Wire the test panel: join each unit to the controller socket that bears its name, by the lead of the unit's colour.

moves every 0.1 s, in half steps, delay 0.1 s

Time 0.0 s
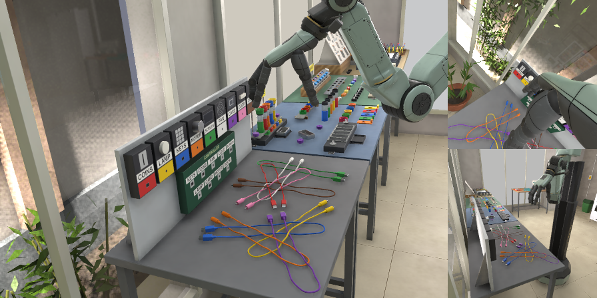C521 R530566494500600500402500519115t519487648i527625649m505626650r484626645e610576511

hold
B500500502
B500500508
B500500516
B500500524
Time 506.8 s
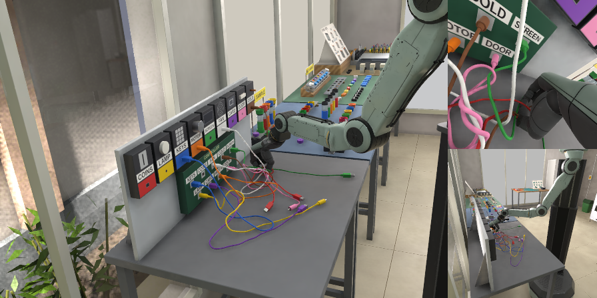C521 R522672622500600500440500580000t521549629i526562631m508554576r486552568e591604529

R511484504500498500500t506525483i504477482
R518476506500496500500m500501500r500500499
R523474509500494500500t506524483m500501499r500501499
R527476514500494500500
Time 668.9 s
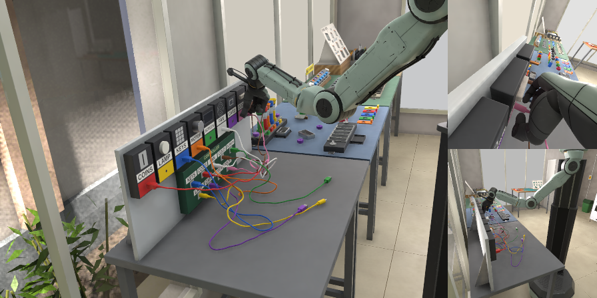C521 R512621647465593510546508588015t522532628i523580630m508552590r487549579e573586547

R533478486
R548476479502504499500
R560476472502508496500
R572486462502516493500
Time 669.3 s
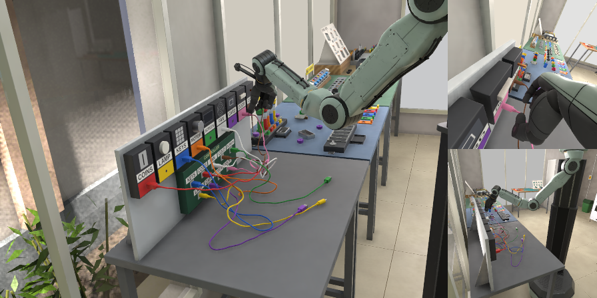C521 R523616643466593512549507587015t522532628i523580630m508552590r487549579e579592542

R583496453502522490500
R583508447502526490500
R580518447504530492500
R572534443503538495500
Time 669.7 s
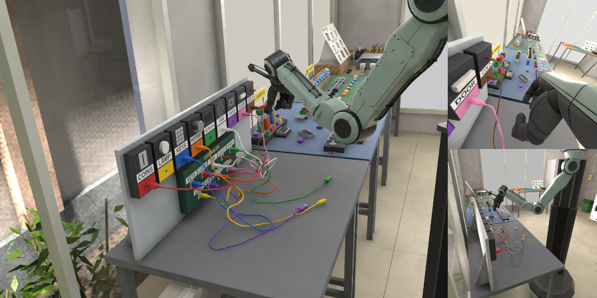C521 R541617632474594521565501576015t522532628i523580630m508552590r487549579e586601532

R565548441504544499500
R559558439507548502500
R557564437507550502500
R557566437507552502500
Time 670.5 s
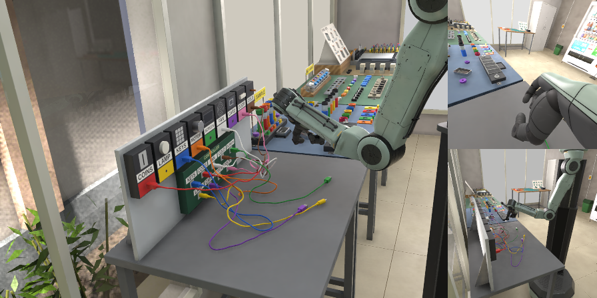C521 R567642606494590543599500513015t522532628i523580630m508552590r487549579e597611512

R534566438504540499500
R529566440504538499500
R525564443502536499500
R519558451500530500500
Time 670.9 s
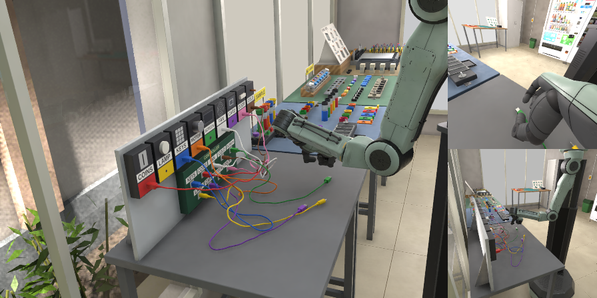C521 R575657593508588546599500484015t522532628i523580630m508552590r487549579e600612507

R515550462500522500500
R509536477500514500500
R504522489
R502510499
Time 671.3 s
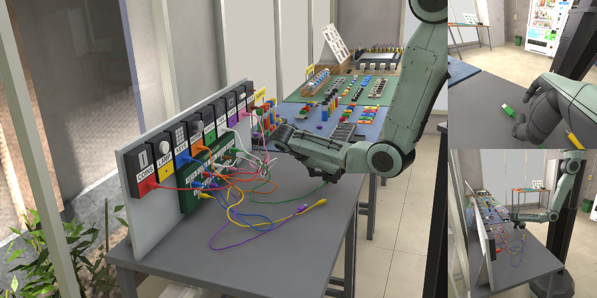C521 R577665587513588546596500472015t522532628i523580630m508552590r487549579e600612506

hold
hold
hold
R501500507500502500500
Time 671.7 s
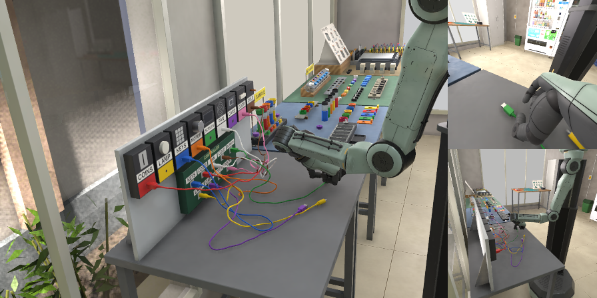C521 R577666587513588545596500473015t522532628i523580630m508552590r487549579e600612506

R504504517500504500500
R506510529500504500500
R506514536500506500500
R506520529
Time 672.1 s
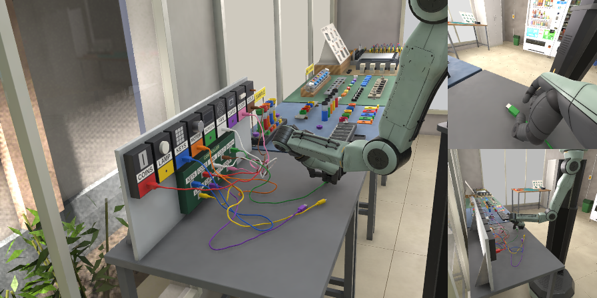C521 R578667592514588545595500470015t522532628i523580630m508552590r487549579e599612509

R504524517500502500500
R504524507500502500500
R501520502
R500514500
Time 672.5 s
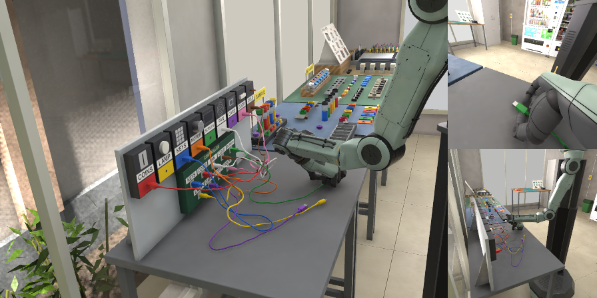C521 R579672596516588544595500467015t522532628i523580630m508552590r487549579e596610513

R500508500
hold
Rt500500501
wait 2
R500502500t500503500i500497500
Rt499505500i500495500
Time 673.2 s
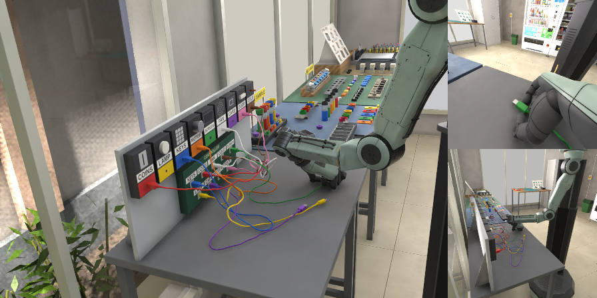C521 R579674595515588544595500468015t523532629i523580630m508552590r487549579e596610514

hold
Ri501495500
Rt500502500i501495500
Ri501495500
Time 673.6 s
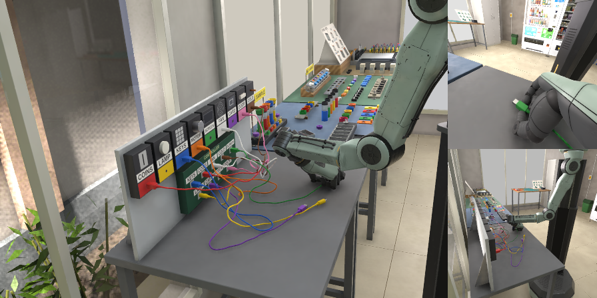C521 R579674596515588544595500468007t523537628i524574631m508552590r487549579e596610514

Rt499502500i500495500
Rt500501499i500497498
Rt500508496i501492495m500500497r500500497
Rt502515493i503487492m500499496
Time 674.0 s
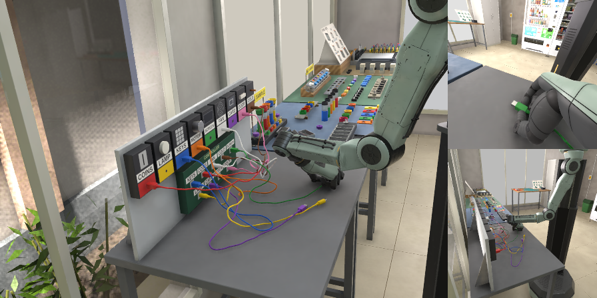C521 R579674596515588544595500467005t523537628i524571631m508552590r487549579e596610514

Rt501511496i502490495m500500496r500500496
Rt501508498i501492497m500500496r500500497
Rt501507498i501493497m500500496r500500497
Ri501493497m500500496r500500497
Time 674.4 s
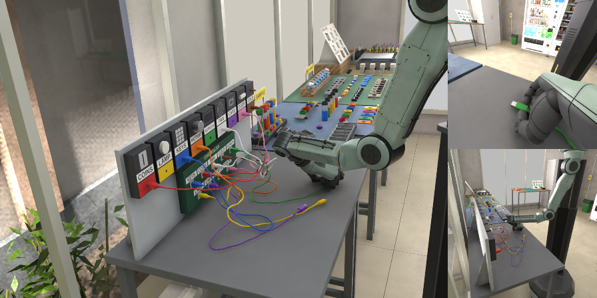C521 R579674596515588544595500467003t522539627i525570630m508552584r487549575e596610514

Rm500500496r500501497
R500498500m500500496r500501497
R500492500
R498480501500498500500m500501497r500501497
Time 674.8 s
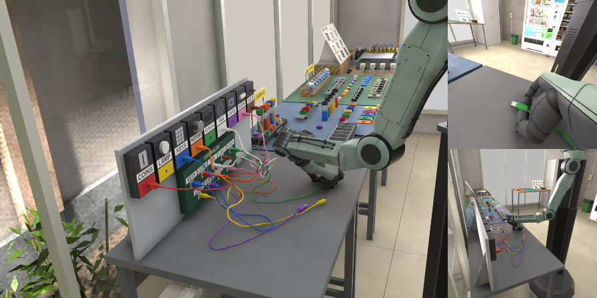C521 R579674595515588544595500467003t522539628i524570630m508552578r487550571e596610513

R496468501500494500500
R490460500500486500500
R483456501500476500500m500501499r500501499
R478454502500470500500i502492496
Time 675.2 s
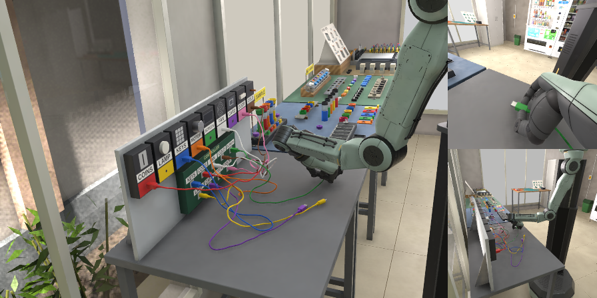C521 R577666596512588545597500475003t522539628i524570630m508553576r487551568e598611510

R477452503502466499500t502509496i502490495
R474452503502464499500t502511496i502489494
R472450500500464500500t502513495i502487493
R465446492500462500500t502512495i502488493
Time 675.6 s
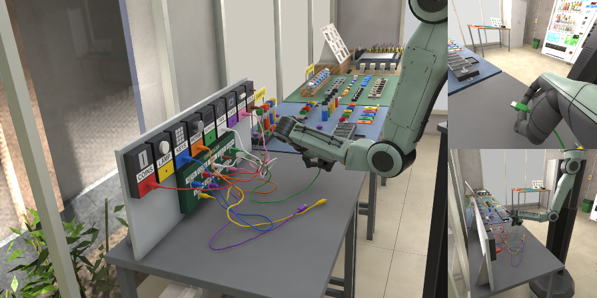C521 R572657596501588547600500498003t522539628i525570630m508554576r487552568e601612506

R453440484500460500500t502513494
R446434475500460500500t502515493i503486491
R441430469501458502500t503516492i504484490
R436430467501458502500
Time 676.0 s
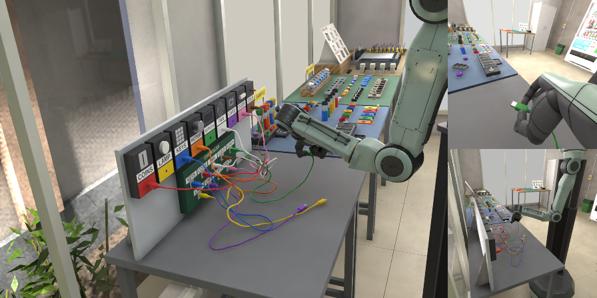C521 R561643593488589544596499528003t522539628i524570630m508554576r487552568e604614501

R436430467500458500500t503518492i504482490
R432434468500458500500
R428444469501460502500
R421456470500462503500
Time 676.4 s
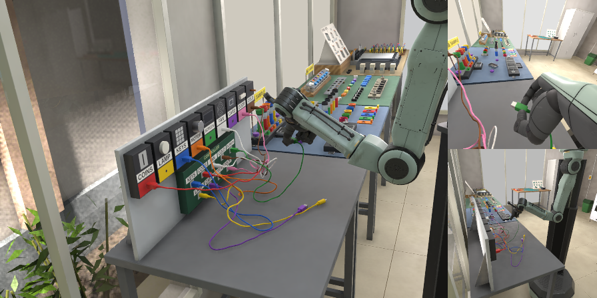C521 R544626584473589537580499560003t522539628i524569631m508554576r487552568e603614499

R412470472498466501500
R405478472500468500500
R403482474500470500500
R404488481497472500500
